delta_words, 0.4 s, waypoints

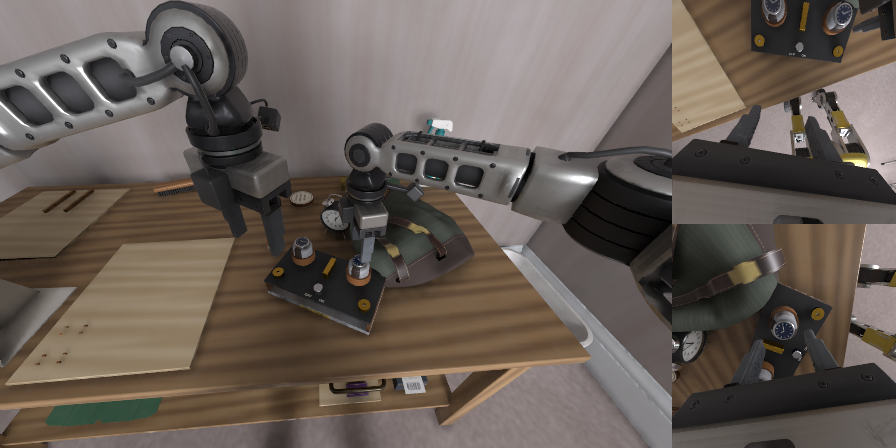R 53 354 353, 1 100 0, 19 0 -98, 56. L -110 227 244, 0 100 0, 86 0 -50, 62. Base. Head 10 40. Camera 1313, 0 64 77, 100 0 0

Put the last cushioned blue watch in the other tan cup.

R right 4 up 13 away 6 ccw 1 L right 0 B500500500
